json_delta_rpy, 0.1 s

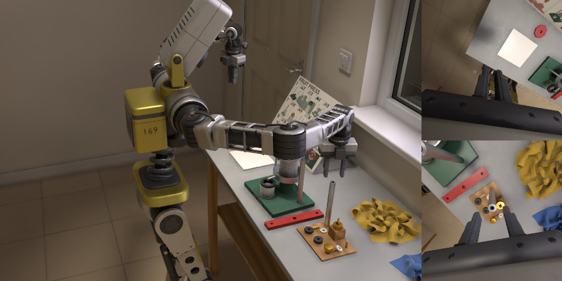R 484 -311 227, 0 0 -100, 95 -32 0, 42. L 370 335 322, 0 0 -100, 33 -94 0, 12. Base. Camera -305 -1435 1074, 27 83 -48, 95 -31 -1

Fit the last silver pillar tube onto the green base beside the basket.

{"right": {"position": {"x": 0.2, "y": 0.2, "z": -10.8}}}
